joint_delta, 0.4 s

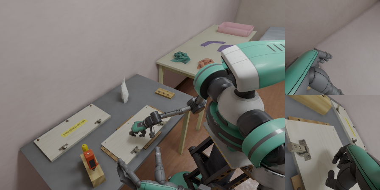R joints -5 22 -11 119 -9 -76 33, 430 -267 51, 2 -16 -99, 96 -26 6, 9, tips 17 30 107, 18 64 108, 6 44 74, -10 40 66, -22 39 59. L joints 25 26 13 121 79 -61 69, 488 174 507, 14 -99 8, -99 -14 1, 96, tips 15 12 123, 21 -106 124, 4 -106 125, -13 -107 122, -28 -104 102. Torso joints 332. Base. Camera 530 468 970, -15 -77 -61, -98 21 -3

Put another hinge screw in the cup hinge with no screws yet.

R407531645539542497525499t500499499i500499500m500500500r500500500l501500500 L500500500500500500500500 B500500500
